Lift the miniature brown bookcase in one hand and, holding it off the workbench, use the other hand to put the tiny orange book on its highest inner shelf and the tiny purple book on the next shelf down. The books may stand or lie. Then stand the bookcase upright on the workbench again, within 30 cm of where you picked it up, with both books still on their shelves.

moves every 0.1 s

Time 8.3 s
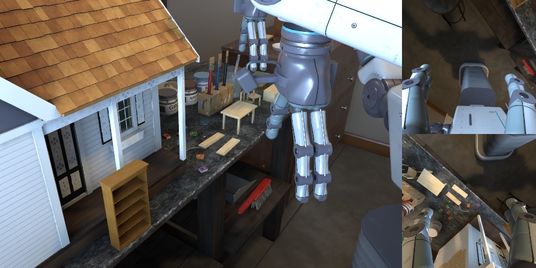C529 R529565467500600500515500401126t500425646i512574647m488574647e605529518 L529567356500600500485500599126t500575645i512426647m488426647e592532289

R501498499 L501499499
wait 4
R502499500
hold
hold
hold
R501498499500498500500 Lt500499500i500501500m500501500
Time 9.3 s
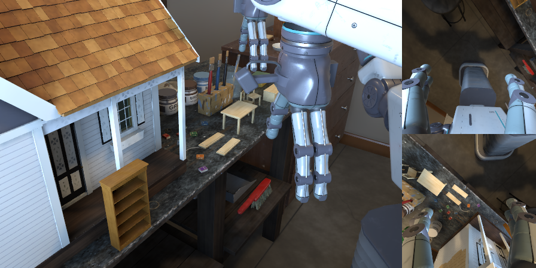C529 R529566467500600500515500401126t500425646i512574647m488574647e606529518 L530567356500600500485500599126t500575645i512426647m488426647e592532289

R501498499500486500500t500506500i500494500m500494500 L498500501501501502500t500495500i500505500m500505500
R502498499500473500500t500512500i500489500m500489500 L494502503501503504500
R502499499500464500500t500511500i500489500m500489500 L487505507502507506500t500495500i500505500m500505500
R501499499500461500500t500509499i500490499m500490499 L480508510502509509500t500496500i500504500m500504500
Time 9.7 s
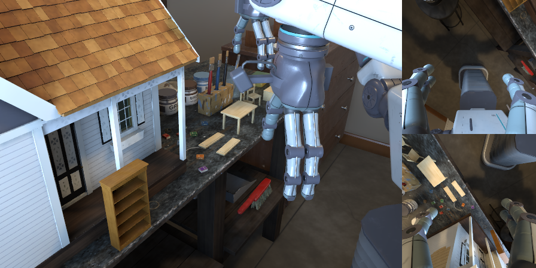C529 R529565467500600500541500409114t500434646i512565647m488565647e603531520 L527568357496600501488499599122t500570646i512431647m488431647e591533289

R501499500500458500500t500507500i500489500m500489500 L475511512503511512500t500496500i500505500m500505500
R501499500500456500500t500506500i500489500m500489500 L473511514504512513500i500503500m500503500
R502498499500454500500t500506500i500488500m500488500 L472511513504512513500t500498501
R502498499500453501500t500506500i500489498m500489498 L472511513503512513500t500489503i500509502m500509502e491508501
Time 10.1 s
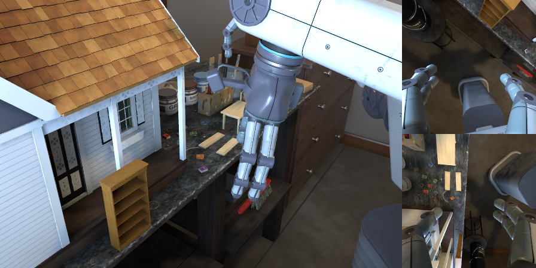C529 R529566467500600500592500460090t500444646i512550647m488550647e599536523 L513573364478597508508493599113t500566646i512436647m488436647e587537289

R502498499500452501500t500507500i500489493m500489493 L473512513503512513500t500499500i500501500m500501500e491509500
R502499499500452500500t500508500i500488487m500488487 L473512514504512513500t500493501i500506501m500506501e490511499
R501499499500451500500t500509498i500488486m500488486 L472512513504512513500t500505498i500496499m500496499
R501499499500450500500t500509494i500489490m500489490 L471512512504513513500i500496499m500496499
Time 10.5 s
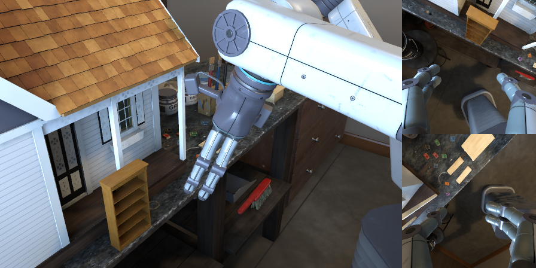C529 R529566467500600500595500532064t500453645i512534635m488534635e596540526 L500579370463591518527492596103t500560647i512441648m488440648e583541289

R501498499501452500500t500509491i500489496m500489496e495501498 L472511512504512513500
R502498498500451500500t500510488i500490499m500490499 L471512513504512514500
R502498498500452500500t500511489i500495500m500495500e498498498 L471512513504512514500
R501498500500455500500t500509493i500496500m500496500 L472512513504512513500
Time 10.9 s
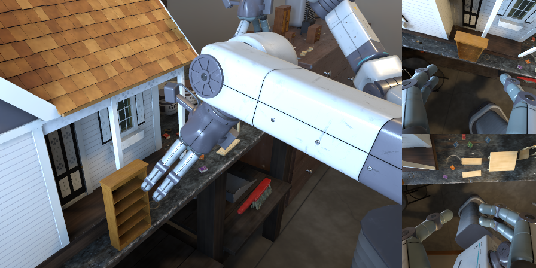C529 R529566467500600500550500586039t500466633i512523631m488523631e595541526 L487585376451581531546495589111t500565646i512436647m488436647e578548288

R502498499500458500500t500507497 L475511512503511512500
R501499499500460500500t500506499e499497497 L478510510503510511500
R501499500500462500500t500505500 L484506507502507508500
R502498499500467501500t500504500 L491503503502504505500
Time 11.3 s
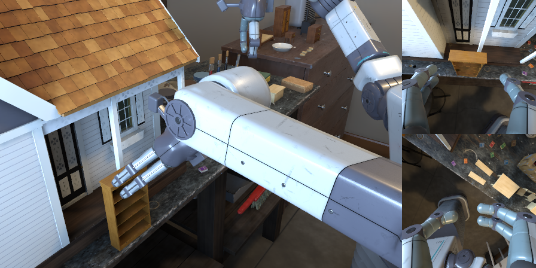C529 R529566467500600500492500600029t500475629i512521631m488521631e595541526 L476589381445572541559499581112t500565646i512436647m488436647e573555289

R502498499500480500500t500505499i500497499m500497499 L496500502501502503500
R502498499500493500500t500500499i500500499m500500499
Rt500501500i500501500m500501500
hold
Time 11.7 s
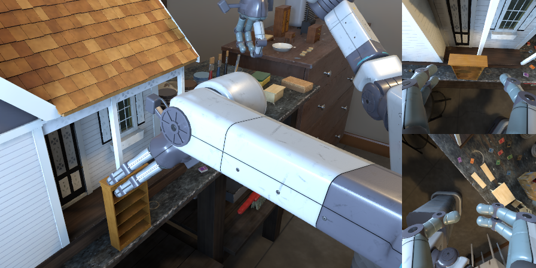C529 R529566467500600500474500597026t500477629i512520630m488520630e594542526 L475590382444571542560500580112t500565646i512436647m488436647e573556289

hold
hold
R502498499 L502498498
R503497498 L503497498
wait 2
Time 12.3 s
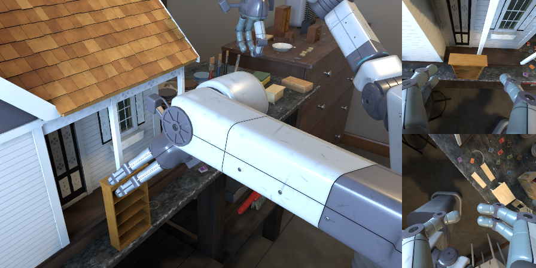C529 R529565467500600500475500597026t500478629i512521630m488521630e594542526 L475589382443571542560500580112t500565646i512436647m488436647e573556288

hold
L498502500t500497500i500501500m500501500
L495506502501501500500
L490512506t500493501i500504501m500504501
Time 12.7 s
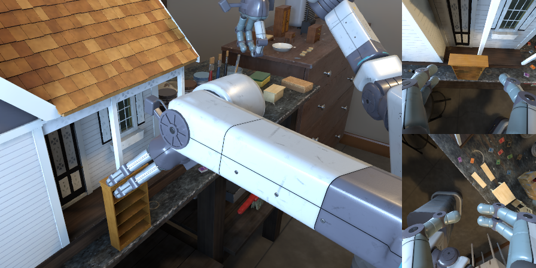C529 R529565466500600500475500597026t500478629i512521630m488521630e594542526 L474590382444571543560500580110t500564646i512437647m488437647e572557289

L486517509t500501500i500500499m500500499
L484519510t500497501i500503501m500503501
L485518510t500493501i500506501m500506501e487511516
L489515509t500500499i500501500m500501500e489508515
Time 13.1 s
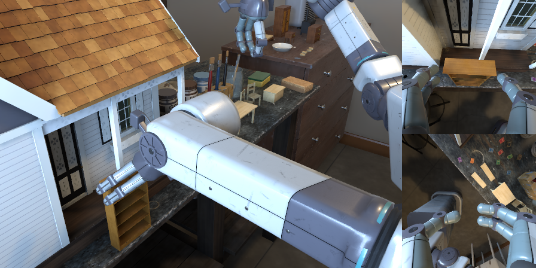C529 R529565467500600500475500597026t500478629i512521630m488521630e594542526 L467599387444571544561499579102t500559647i512440647m488440647e567562295

L492511507t500497500i500503500m500503500e491506513
L495506504t500505499i500497499m500497499e493507509
L498503502500501500500
L500499500
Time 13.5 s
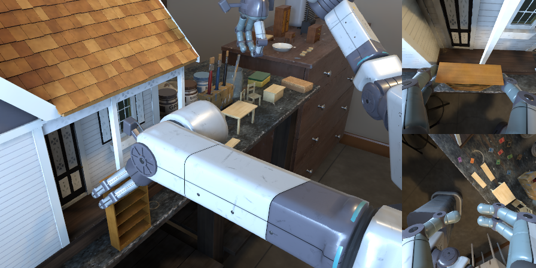C529 R529565467500600500475500597026t500478629i512521630m488521630e594541526 L464603389444571544561500579101t500559646i512441647m488441647e565563298

hold
hold
Lt500496500i500502500m500502500
Lt500493500i500505500m500505500
Lt500494500
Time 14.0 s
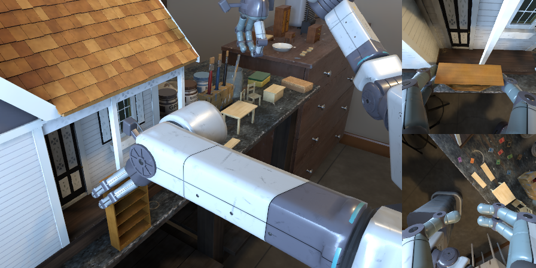C529 R529565467500600500475500597026t500478629i512521630m488521630e594541526 L464603389444571544562500579098t500557646i512442647m488442647e565564298

Lt500497500i500505500m500505500
Li500505500m500505500
Li500505500m500505500
Lt500498500i500505500m500505500
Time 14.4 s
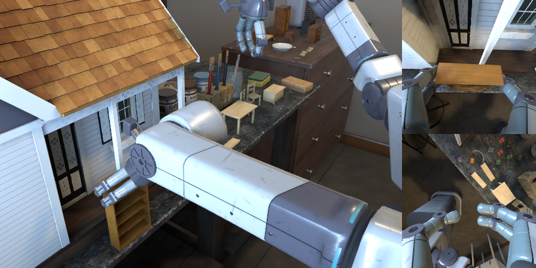C529 R529565466500600500475500597026t500478629i512521630m488521630e594541526 L464603389444571544562500579089t500555646i512448647m488448647e565564298

Lt500497500i500505500m500505500
Lt500497500i500505500m500505500
Lt500502500i500501500m500501500
Lt500497500i500503500m500503500
Lt500492500i500506500m500506500
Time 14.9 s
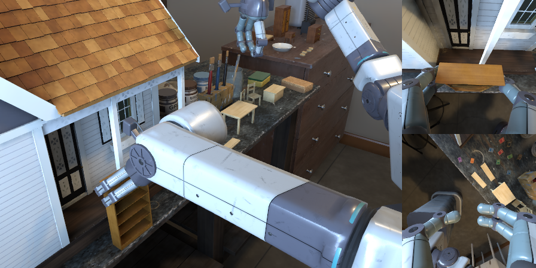C529 R529565466500600500475500597026t500478629i512521630m488521630e594541526 L464603389444571544562500579086t500554646i512450647m488451646e565564298

Lt500487500i500509500m500508500
Lm500508500
Lt500488500i500511500m500511500
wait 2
R499504499500500501500 L502496498i500511500
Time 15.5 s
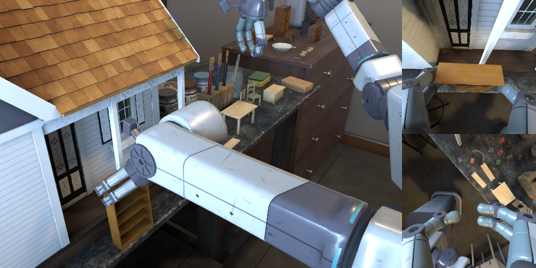C529 R529565466500600500475500597026t500478629i512521630m488521630e594541526 L464603389444571544562500579083t500552645i512451647m488451646e565564298

R496511499500500503500 L503493498
R491523498500500505500 L504490498500498499500
R487533498500500506500 L506489499500496498500
R483541498500501507500 L509489500499494495500
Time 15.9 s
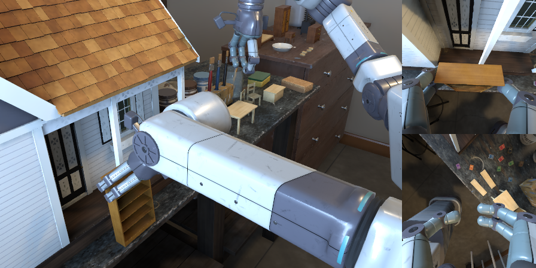C529 R524577466493600500475498597026t500478629i512521630m488521630e594545529 L465600389444572542558498581083t500552645i512451647m488451646e565561298

R481544498500501508500 L512491501498491493500
R481546498500500509500 L514493502497488491500
R482545497500500510500 L515495503497487489500
R482546497500501509500 L515495504498486489500
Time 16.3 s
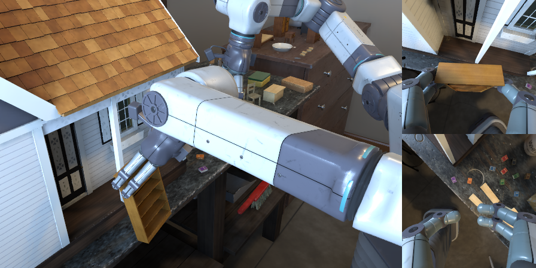C529 R515598465480598500476495597026t500478629i512521630m488521630e592552532 L471598390450581529542494590083t500552645i512451647m488451646e566554303

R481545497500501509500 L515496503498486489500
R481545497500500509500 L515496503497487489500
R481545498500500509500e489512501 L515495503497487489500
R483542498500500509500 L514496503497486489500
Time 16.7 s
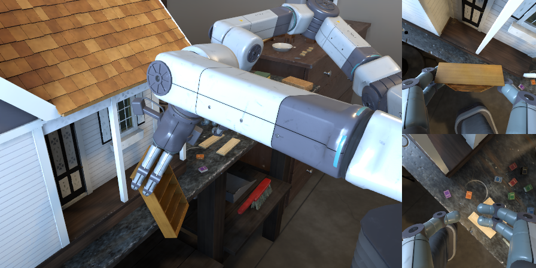C529 R505619464468595501478492597026t500478629i512521630m488521630e589557533 L477597391459590517522492597083t500552645i512451647m488451646e566549311

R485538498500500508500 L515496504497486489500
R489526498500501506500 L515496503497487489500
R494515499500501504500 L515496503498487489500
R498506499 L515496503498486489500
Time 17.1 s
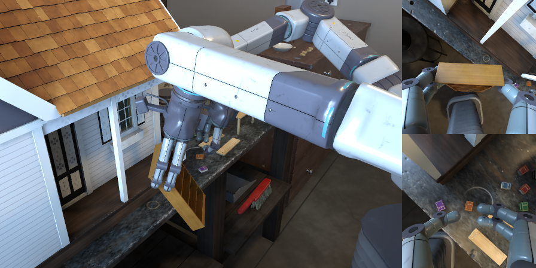C529 R501629464461592501479490597026t500478629i512521630m488521630e586559533 L483596393472596506500493600083t500552645i512451647m488451646e565547320

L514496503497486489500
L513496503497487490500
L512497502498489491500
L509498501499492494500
